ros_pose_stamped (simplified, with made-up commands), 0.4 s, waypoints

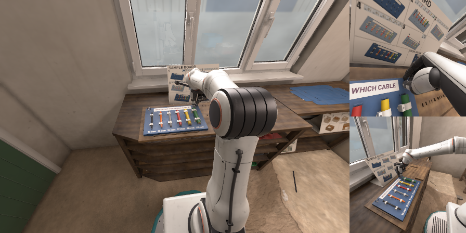R 711 -86 59, -1 1 -100, 82 -57 -1, 0, tips 21 61 176, 30 84 178, 7 78 175, -14 57 94, -30 56 85. Base. Head -7 42. Camera 24 146 578, 74 -9 -67, -12 -99 0
pose: {position: {x: 0.7111, y: -0.0856, z: 0.0594}, orientation: {x: -0.885, y: -0.465, z: 0.001, w: 0.005}}
gripper: {position: 0.0000}
thumb: {thumb_x: 0.0215, thumb_y: 0.0611, thumb_z: 0.1758}
index: {index_x: 0.0299, index_y: 0.0840, index_z: 0.1781}
middle: {middle_x: 0.0069, middle_y: 0.0777, middle_z: 0.1750}
ring: {ring_x: -0.0138, ring_y: 0.0568, ring_z: 0.0941}
little: {little_x: -0.0303, little_y: 0.0555, little_z: 0.0847}
base: {forward: 0.0000, left: 0.0000, turn_left: 0.000}
head: {pan: -0.122, tilt: 0.733}

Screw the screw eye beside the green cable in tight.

pose: {position: {x: 0.7160, y: -0.0908, z: 0.0604}, orientation: {x: -0.983, y: -0.181, z: 0.003, w: -0.002}}
thumb: {thumb_x: 0.0233, thumb_y: 0.0732, thumb_z: 0.1712}
index: {index_x: 0.0304, index_y: 0.0846, index_z: 0.1779}
middle: {middle_x: 0.0066, middle_y: 0.0712, middle_z: 0.1722}
ring: {ring_x: -0.0139, ring_y: 0.0569, ring_z: 0.0941}
little: {little_x: -0.0295, little_y: 0.0555, little_z: 0.0843}
base: {forward: -0.0001, left: 0.0000, turn_left: 0.000}
head: {pan: -0.122, tilt: 0.732}
